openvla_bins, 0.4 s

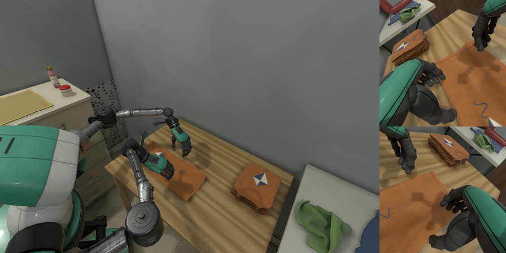R -128 218 881, 10 67 73, 97 9 -21, 60, tips 15 9 124, 21 84 125, 4 84 125, -13 86 122, -28 87 109. L -59 137 978, -7 89 46, -74 -35 57, 61, tips 15 -9 124, 21 -84 126, 4 -85 126, -13 -85 122, -27 -87 109. Base. Camera 812, 3 -78 -63

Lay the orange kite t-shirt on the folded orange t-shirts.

109 126 150 128 149 146 159 128 128 128 128 128 128 128 128 128 128 128 128 128 128 128 119 137 138 127 150 145 161 128 128 128 128 128 128 128 128 128 128 128 128 128 128 128 128 128 128
